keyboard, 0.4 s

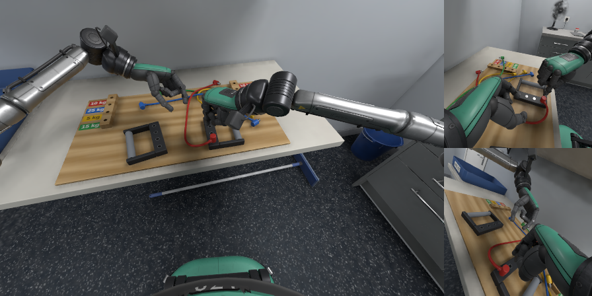R -37 333 354, -32 94 14, -70 -34 63, 0, tips 21 43 81, 18 45 123, 6 43 75, -10 40 66, -22 39 60. L -128 312 407, 46 76 -46, -70 -1 -71, 20, tips 15 -22 124, 15 -72 126, 7 -43 74, -10 -41 66, -21 -39 59. Base. Camera 437, 1 79 61, 100 -1 0

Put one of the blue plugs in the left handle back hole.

R> a32 r8 w11 index -1 2 1 L> a62 w26 i14 e6 j12
